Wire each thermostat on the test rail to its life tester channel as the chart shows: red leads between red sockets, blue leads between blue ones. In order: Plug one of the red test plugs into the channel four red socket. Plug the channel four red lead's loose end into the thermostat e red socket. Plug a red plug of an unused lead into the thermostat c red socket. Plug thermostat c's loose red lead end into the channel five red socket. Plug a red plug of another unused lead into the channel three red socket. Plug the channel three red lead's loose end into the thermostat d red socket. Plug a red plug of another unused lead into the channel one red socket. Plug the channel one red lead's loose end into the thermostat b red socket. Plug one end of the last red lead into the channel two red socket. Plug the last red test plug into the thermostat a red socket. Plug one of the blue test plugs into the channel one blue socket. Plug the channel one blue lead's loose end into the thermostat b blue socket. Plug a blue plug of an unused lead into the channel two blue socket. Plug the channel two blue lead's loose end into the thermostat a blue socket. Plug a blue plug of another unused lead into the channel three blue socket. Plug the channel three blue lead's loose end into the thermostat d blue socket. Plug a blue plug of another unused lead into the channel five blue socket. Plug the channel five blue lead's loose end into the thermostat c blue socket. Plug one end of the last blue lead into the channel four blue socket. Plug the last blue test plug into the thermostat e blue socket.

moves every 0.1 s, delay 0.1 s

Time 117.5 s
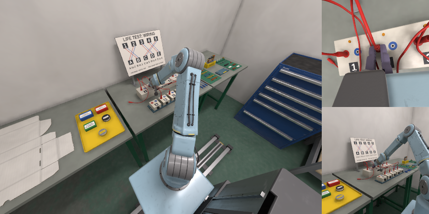C548 R477642445458569558581500559010e531553362

R500498500
hold
hold
hold
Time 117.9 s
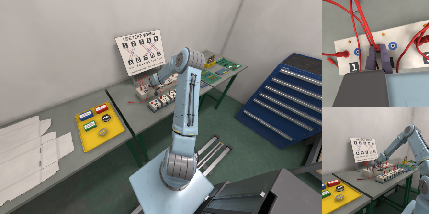C548 R477642445458570558581500559010e531554362

hold
R500498500500500500510
hold
hold
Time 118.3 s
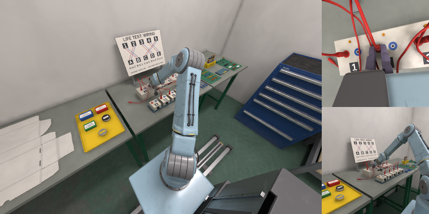C548 R477641445458570558581500559019e531553362

hold
R500498497
R500490491
R500479487
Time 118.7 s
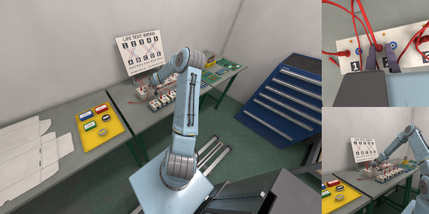C548 R477639443458570558581500559021e531551360

R500470487
R500460489
R499450493
R499447496499501501500
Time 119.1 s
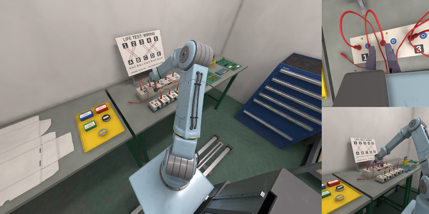C548 R477622438458570558581500558021e534542350

R499451497498502503500
R497460497494505506500e510492487
R495471495490510511500e506495492
R493480493487514514500e502495493
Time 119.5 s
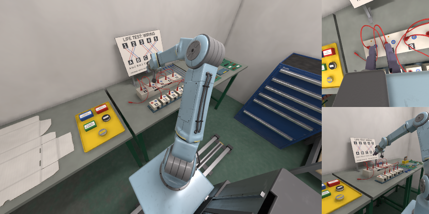C548 R476604436456571556585513550021e537538343

R491484490484516516500e498494493
R490488488483517516500e495494493
R489492487482517516500
R489494487482518516500
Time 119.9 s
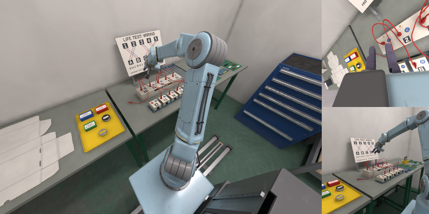C548 R471598431452573549588544520021e536535340

R490496488482518515500
R490498488482517514500
R490498488482517514500
R490499488481518513500
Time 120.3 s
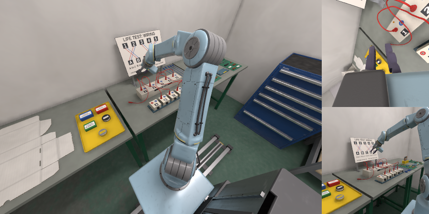C548 R467597426448574542576563482021e533533338

R490500488481518512500
R490501489481518512500
R490501488481518512500
R490502488480518511500
